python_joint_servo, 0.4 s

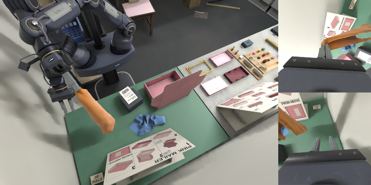R joints -46 21 -70 137 -25 -19 17, 434 -312 1006, 70 -12 -71, -18 -98 0, 30. L joints -74 57 -42 45 -28 73 -33, 536 -161 1317, 80 21 -56, -57 -5 -82, 2. Torso joints 563. Base. Camera 855 -50 1754, -42 17 -89, 42 91 -3
right.servo_j([-0.808, 0.358, -1.215, 2.397, -0.444, -0.323, 0.304])
right.gripper.move(0.030)
left.servo_j([-1.289, 0.993, -0.730, 0.778, -0.496, 1.267, -0.577])
left.gripper.move(0.002)
torso.move(0.563)
base.move(0.000, 0.000, 0.000)

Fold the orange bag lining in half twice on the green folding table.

left.servo_j([-1.290, 0.992, -0.730, 0.779, -0.497, 1.266, -0.577])
left.gripper.move(0.000)
